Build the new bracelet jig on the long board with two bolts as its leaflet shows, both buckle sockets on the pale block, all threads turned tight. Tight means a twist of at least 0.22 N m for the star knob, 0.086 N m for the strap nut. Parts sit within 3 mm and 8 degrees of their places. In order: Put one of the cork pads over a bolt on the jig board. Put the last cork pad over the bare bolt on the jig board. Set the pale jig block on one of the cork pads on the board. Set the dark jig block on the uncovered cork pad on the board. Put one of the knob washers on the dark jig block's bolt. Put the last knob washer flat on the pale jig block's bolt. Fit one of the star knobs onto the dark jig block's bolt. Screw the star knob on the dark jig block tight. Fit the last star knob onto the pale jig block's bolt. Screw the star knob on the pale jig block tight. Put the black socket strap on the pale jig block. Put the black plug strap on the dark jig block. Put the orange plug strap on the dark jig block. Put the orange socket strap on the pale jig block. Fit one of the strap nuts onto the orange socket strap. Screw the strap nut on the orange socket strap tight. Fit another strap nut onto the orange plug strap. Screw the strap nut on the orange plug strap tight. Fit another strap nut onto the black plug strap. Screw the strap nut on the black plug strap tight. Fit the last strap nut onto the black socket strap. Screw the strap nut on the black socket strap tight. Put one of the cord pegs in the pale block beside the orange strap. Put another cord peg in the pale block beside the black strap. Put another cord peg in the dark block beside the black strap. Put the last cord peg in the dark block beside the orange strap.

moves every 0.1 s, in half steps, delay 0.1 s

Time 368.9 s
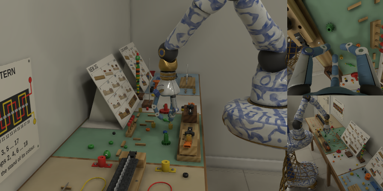C516 R521600543500600500438500579030t500477647i520512646m480511646e565482505

R473508573500420500500e466508563
R471510574501420502500e468508567
R473510573501422502500e472510567
R476508567500428500500e476512560
R481510553500442500500e481514549
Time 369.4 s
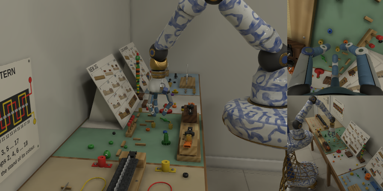C516 R514603563500600500401500515030t500477647i520512646m480511646e556485523

R487518533500464500500
R495522513501486502500
R499516503
hold
hold
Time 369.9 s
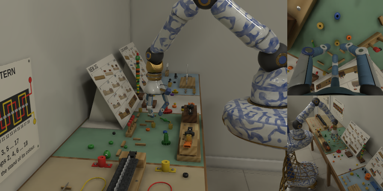C516 R511607569500600501400500492030t500477647i520512646m480512646e553488528

hold
hold
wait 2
R499506498499482498500
R496514497499462498500
R496518497498454501500
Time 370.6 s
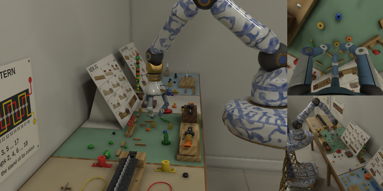C516 R511609569501600500403501478030t500477647i520512646m480512646e553488529

R498518496498452501500
R496518497500456500500
R496520497500462500500
R499522498500476500500
R500524500
